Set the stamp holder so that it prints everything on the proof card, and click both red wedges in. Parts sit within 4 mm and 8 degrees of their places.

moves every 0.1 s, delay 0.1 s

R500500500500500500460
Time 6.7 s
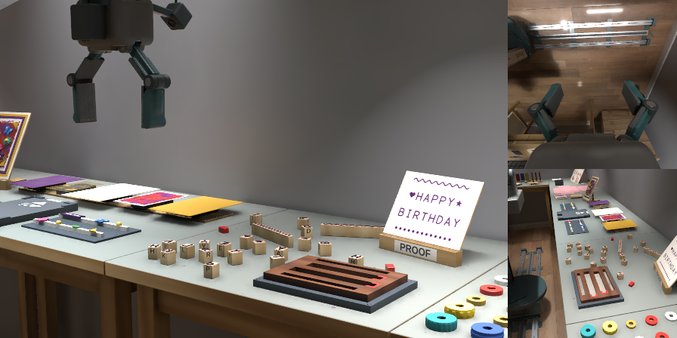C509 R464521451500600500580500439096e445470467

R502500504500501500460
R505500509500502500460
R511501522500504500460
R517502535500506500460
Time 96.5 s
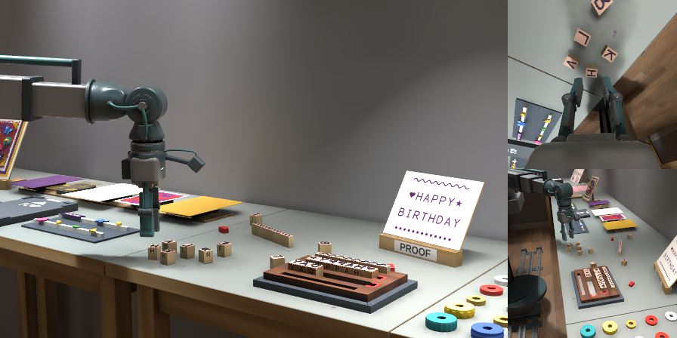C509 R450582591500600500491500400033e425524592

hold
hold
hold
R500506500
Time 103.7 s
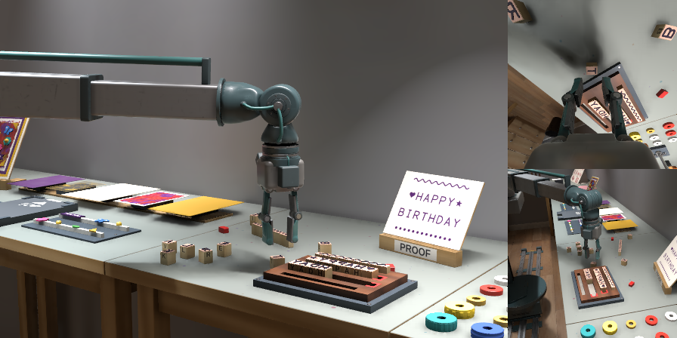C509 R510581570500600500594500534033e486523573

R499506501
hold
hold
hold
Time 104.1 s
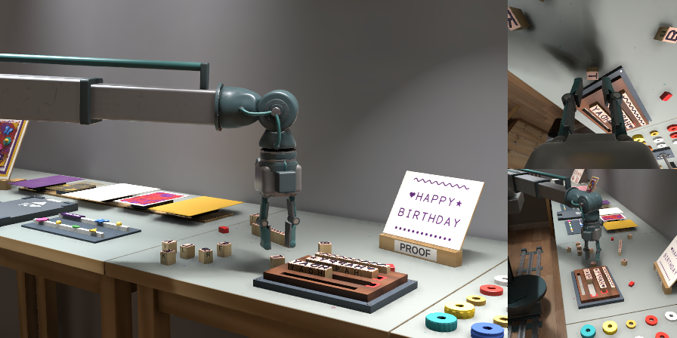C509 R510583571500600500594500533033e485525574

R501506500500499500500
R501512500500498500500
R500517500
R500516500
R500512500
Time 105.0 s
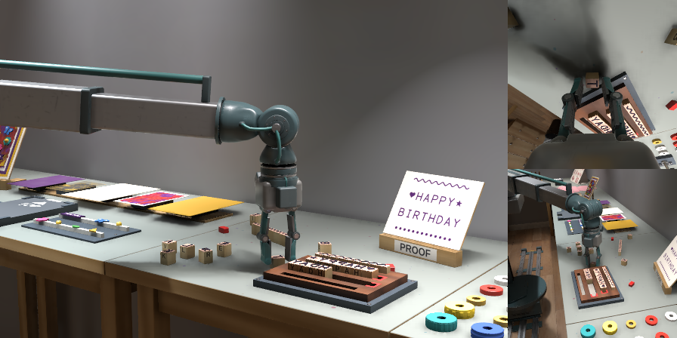C509 R510590571500600500594500534030e485531574

hold
hold
R500499500
R500493500500500500490
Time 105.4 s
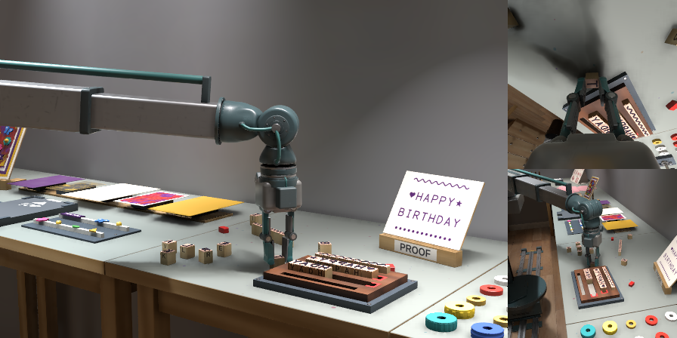C509 R510590571500600500594500534021e485531574

R500485499
R501475498500499500500
R503470495500498500500
R511473486500492500500
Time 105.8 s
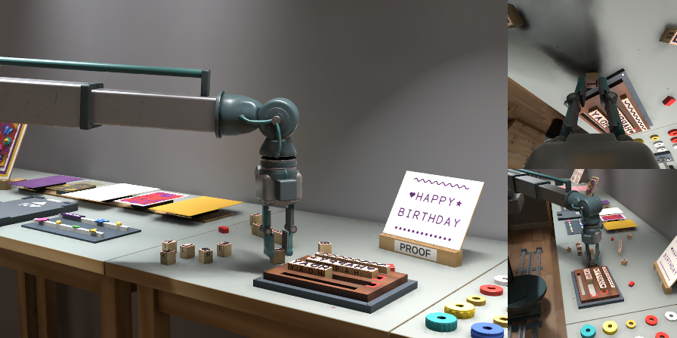C509 R510585571500600500594500535021e485527574

R520479474500486500500
R532488458500478500500
R541495447500472500500
R544499443500470500500
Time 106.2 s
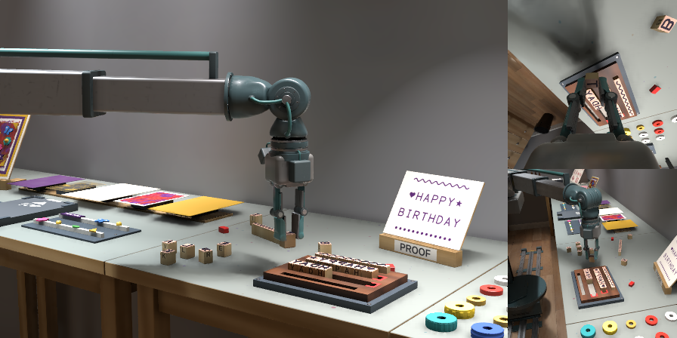C509 R516577563500600500588500548021e491520567

R541502447500471500500
R531506459500478500500
R520510473500485500500
R510512486500492500500
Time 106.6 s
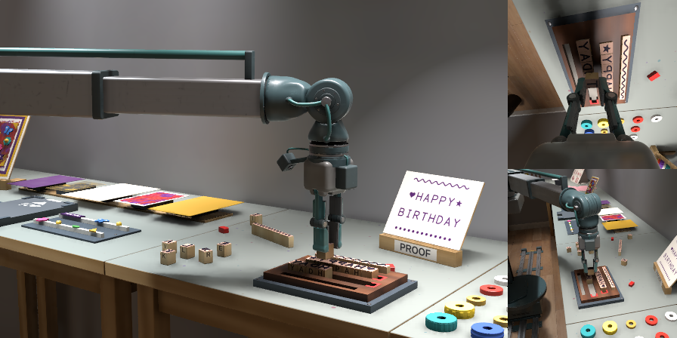C509 R530578544500600500566500575021e506520549

R504511495
R501508499
R500505500
hold
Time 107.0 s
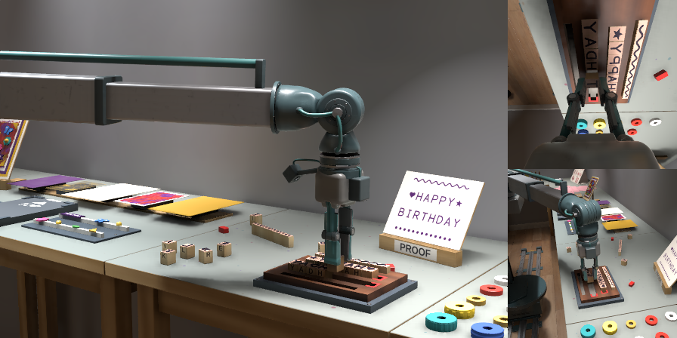C509 R533581541500600500561500580021e509524546

hold
hold
R499501500
R498503501
R498504502
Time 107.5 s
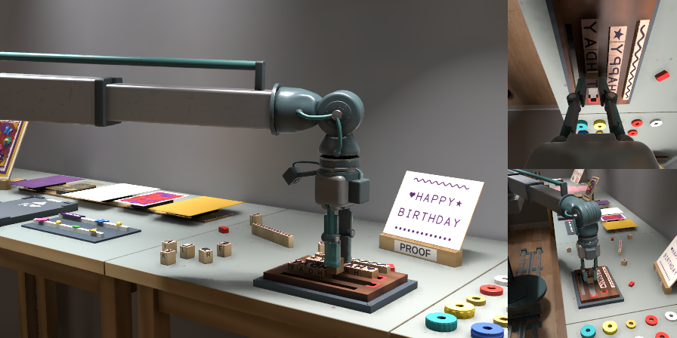C509 R533582541500600500561500579021e509524546

R498506502
R499506501
R499507501
R500507500
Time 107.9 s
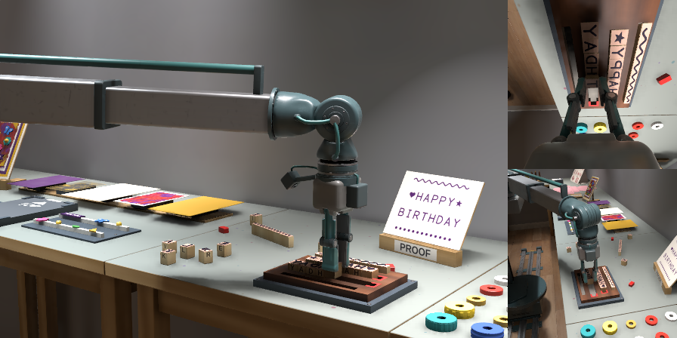C509 R532584541500600500561500579021e508526547

R500507500
R500506500500500500510
R500504500500500499505
hold
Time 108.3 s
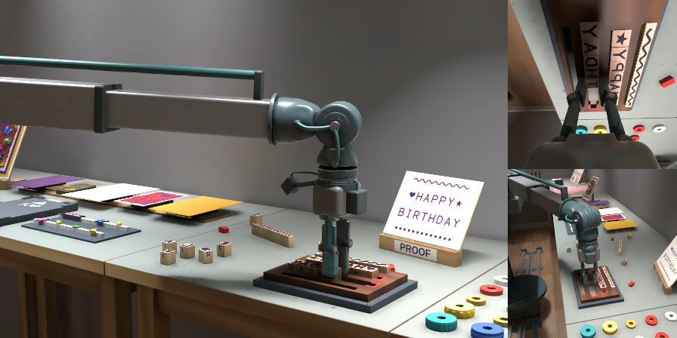C509 R532587541500600500561500579023e508528547

hold
hold
hold
R500493500
R499486501
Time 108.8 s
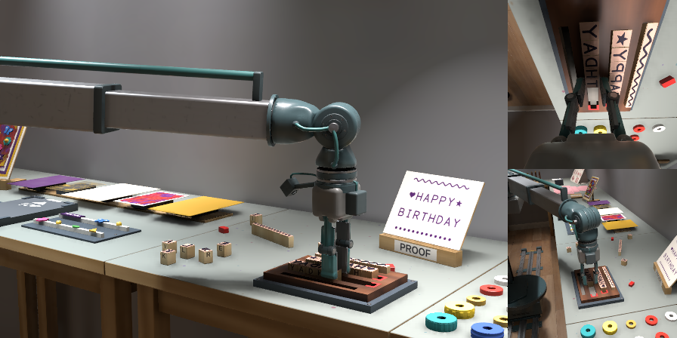C509 R532587541500600500561500579026e508529547

R497480503500503500500
R492480507500508500507
R481487515500520501500
R468494525500532501500
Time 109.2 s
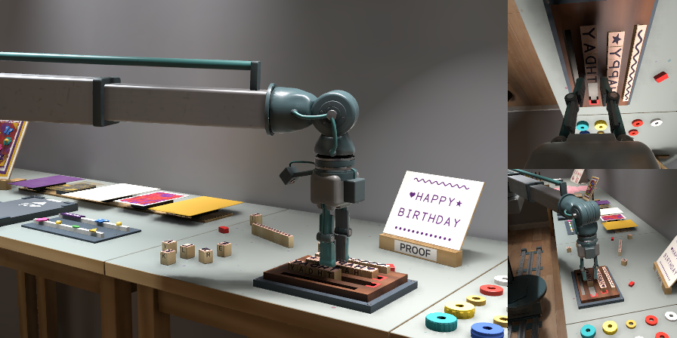C509 R531581542501600500564500577026e507523548

R454499537500546500500
R444500546500556500500
R438500550500563500500
R436500552500566500500
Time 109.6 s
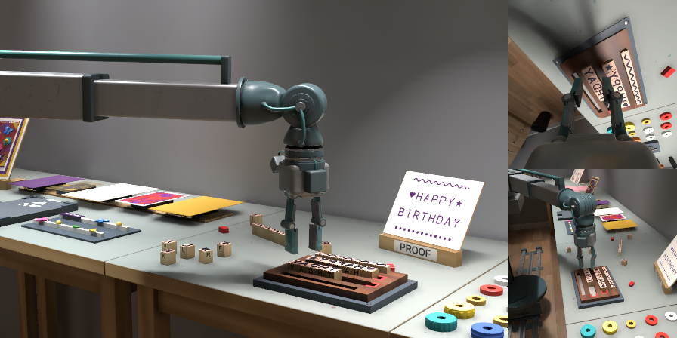C509 R517580554500600500593500538033e492522558

R435500552500567500500
R436500551500566500500
R441501547501561501500
R449502542501554501500
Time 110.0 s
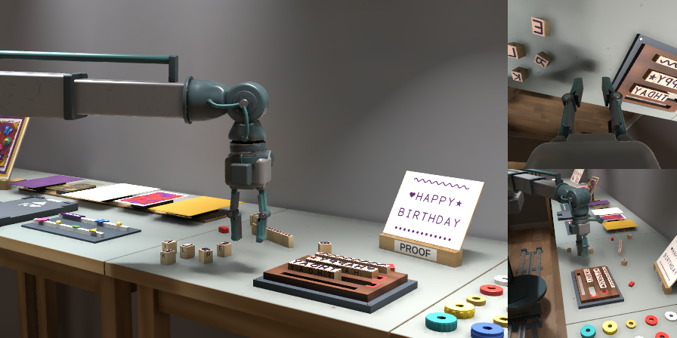C509 R494580572501600499591499459033e469522575

R462504531501540501500
R474507521500527500500
R487508510500514500500
R495508504
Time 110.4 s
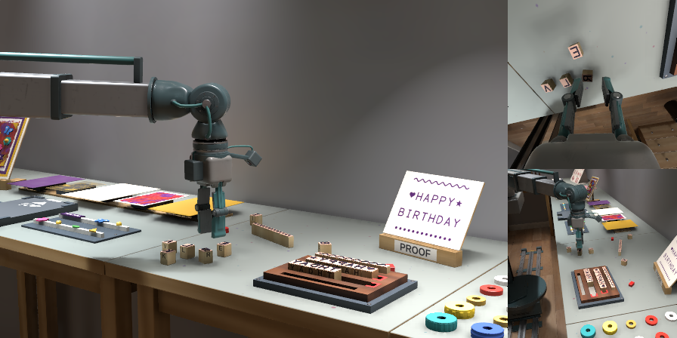C509 R479581584500600500557500418033e454523586

R500506501
hold
hold
hold
